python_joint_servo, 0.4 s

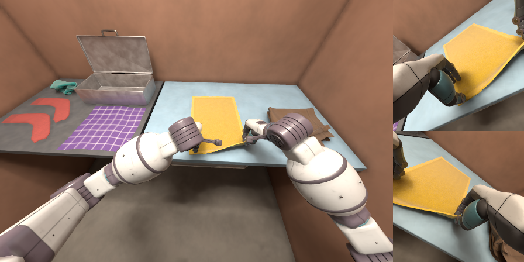R joints 40 40 -18 135 26 -93 36, 590 -214 909, 5 0 -100, 100 6 5, 0, tips 22 52 151, 28 70 154, 6 64 151. L joints 60 29 -52 131 13 -104 60, 579 25 890, 4 0 -100, -100 -1 -4, 44, tips 21 -26 153, 30 -90 155, 6 -90 154. Torso joints 452. Base. Head 3 49. Camera 208 4 1406, 66 3 -75, 5 -100 0
right.servo_j([0.696, 0.695, -0.322, 2.361, 0.449, -1.616, 0.636])
right.gripper.move(0.000)
right.move_thumb(0.022, 0.052, 0.151)
right.move_index(0.028, 0.070, 0.154)
right.move_middle(0.006, 0.064, 0.151)
left.servo_j([1.040, 0.508, -0.909, 2.294, 0.230, -1.818, 1.051])
left.gripper.move(0.044)
left.move_thumb(0.021, -0.026, 0.153)
left.move_index(0.030, -0.090, 0.155)
left.move_middle(0.006, -0.090, 0.154)
torso.move(0.452)
base.move(0.000, 0.000, 0.000)
head.move(0.048, 0.851)

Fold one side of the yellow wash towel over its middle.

right.move_thumb(0.026, 0.084, 0.135)
right.move_index(0.029, 0.045, 0.143)
right.move_middle(0.006, 0.058, 0.148)
left.servo_j([1.021, 0.514, -0.919, 2.282, 0.211, -1.791, 1.053])
left.gripper.move(0.049)
left.move_thumb(0.021, -0.024, 0.153)
left.move_index(0.030, -0.093, 0.155)
left.move_middle(0.006, -0.093, 0.154)
